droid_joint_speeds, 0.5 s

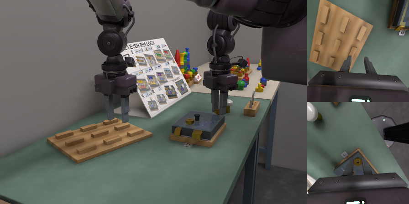R joints 102 15 -110 118 -70 2 112, 338 -20 919, -1 -1 -100, -98 19 0, 25. L joints 113 59 -124 109 -73 7 69, 446 297 943, 0 -1 -100, -93 -37 1, 39. Torso joints 749. Base. Camera -214 708 1208, 74 -61 -28, -64 -77 -2

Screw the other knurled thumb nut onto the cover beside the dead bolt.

[-0.02, 0.02, 0.03, 0.01, -0.02, -0.02, 1.64, 0.64, 0.00, 0.00, 0.00, 0.00, 0.00, 0.00, 0.00, 0.65, -0.002, 0.000, 0.000, 0.000]
